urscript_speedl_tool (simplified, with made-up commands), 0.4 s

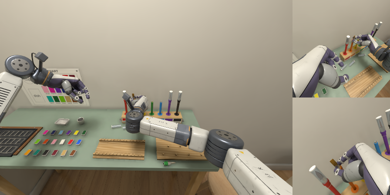R -67 391 586, -50 34 80, 81 -16 57, 0, tips 19 36 124, 20 58 127, 7 45 62, -10 43 56, -22 42 51. L -273 296 450, 56 78 -26, -32 -8 -94, 13, tips 15 -27 124, 15 -66 126, 6 -43 74, -10 -40 66, -21 -39 60. Base. Camera 558, 0 54 84, 100 0 0

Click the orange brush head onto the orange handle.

right: speedl(in_tool([-0.012, 0.005, 0.004, 0.04, -0.01, 0.09]), a=5)
right: rq_move(255)
right: set_thumb([0.000, 0.000, 0.000])
right: set_index([0.000, 0.000, 0.000])
right: set_middle([0.000, 0.000, 0.000])
right: set_ring([0.000, 0.000, 0.000])
right: set_little([0.000, 0.000, 0.000])
left: speedl(in_tool([0.000, 0.000, 0.000, 0.00, 0.00, 0.00]), a=5)
left: rq_move(220)
left: set_thumb([0.000, 0.000, 0.000])
left: set_index([0.000, 0.000, 0.000])
left: set_middle([0.000, 0.000, 0.000])
left: set_ring([0.000, 0.000, 0.000])
left: set_little([0.000, 0.000, 0.000])
set_base([0.000, 0.000, 0.000])
